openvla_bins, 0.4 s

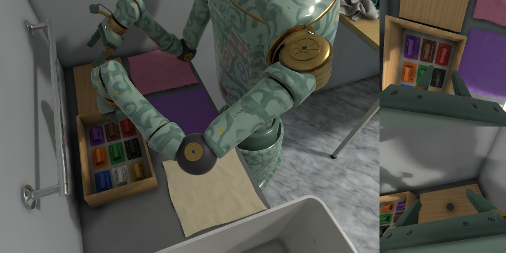R -340 -257 940, -71 60 37, -35 -76 55, 110. L -208 -26 852, -5 45 89, 95 -26 18, 45. Base. Camera 782, -1 -59 -81

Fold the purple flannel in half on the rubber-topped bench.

128 128 128 128 128 128 255 128 128 128 128 128 128 105 116 128 128
